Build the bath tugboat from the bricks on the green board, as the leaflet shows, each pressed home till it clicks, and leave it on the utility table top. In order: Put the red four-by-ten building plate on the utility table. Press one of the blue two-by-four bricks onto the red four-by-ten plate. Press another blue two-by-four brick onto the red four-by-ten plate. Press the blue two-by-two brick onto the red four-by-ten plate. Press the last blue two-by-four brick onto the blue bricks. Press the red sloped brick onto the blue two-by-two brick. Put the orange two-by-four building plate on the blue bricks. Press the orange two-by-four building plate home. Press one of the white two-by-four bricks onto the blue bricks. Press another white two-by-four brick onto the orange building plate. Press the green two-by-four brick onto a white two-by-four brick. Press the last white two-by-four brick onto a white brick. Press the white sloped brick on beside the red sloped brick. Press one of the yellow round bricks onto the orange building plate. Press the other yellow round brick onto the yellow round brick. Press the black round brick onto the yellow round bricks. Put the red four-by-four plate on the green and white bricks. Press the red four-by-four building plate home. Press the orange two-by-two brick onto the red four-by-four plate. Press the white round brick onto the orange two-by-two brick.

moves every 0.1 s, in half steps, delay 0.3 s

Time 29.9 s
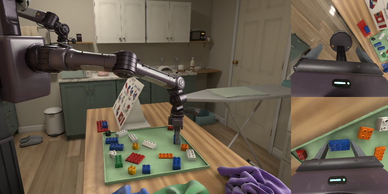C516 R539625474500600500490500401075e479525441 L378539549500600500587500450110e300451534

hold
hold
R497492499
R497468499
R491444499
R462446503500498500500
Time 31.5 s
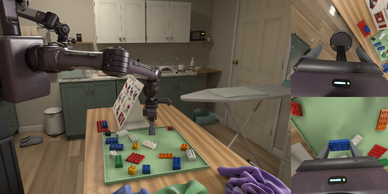C516 R501615480501600500501500400063e472520416 L378539549500600500587500450110e300451535

R403500539501490502500
R405500542501492502500e519498544
R406498544500492500500e522496556
R409496547500490500500e521496569
R410498549500490500500
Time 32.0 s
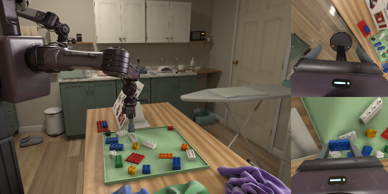C516 R475615490500600500510500400063e475520422 L378539549500600500587500450110e300450535

R412498553500492500500
R413498556500492500500
R415498560501492502500
R417498561501492502500e495500606
R425500558500492500500
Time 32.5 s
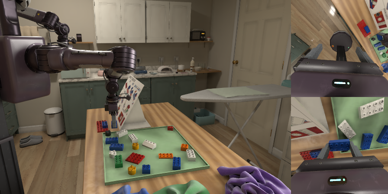C516 R450615504501600500518500402063e479520444 L378539549500600500587500450110e300451534

R434502554500492500500e483496594
R449510539500494500500e484490574
R469518524502496499500e482494551
R487528510e492510523
R496532502
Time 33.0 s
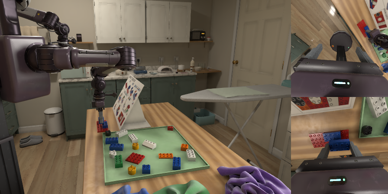C516 R430615520500600500525500403063e475520470 L378539549500600500587500450110e300451534

R499526498
R499518498
hold
hold
R497498499
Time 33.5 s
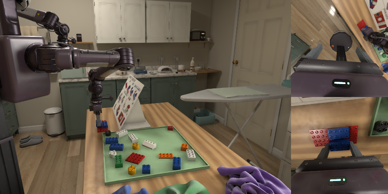C516 R428623522500600500526500404063e474523474 L378539549500600500587500450110e300450535

hold
hold
R503500501
R505500502500498500500
R503504501
R499506498
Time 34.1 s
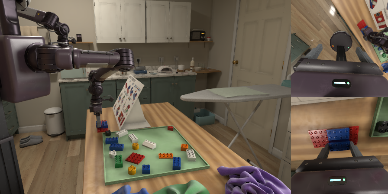C516 R428624522500600500526500404063e474523474 L378539549500600500587500450110e300450535

R497510499
R499512498
R499518498
R499524498
R499522498
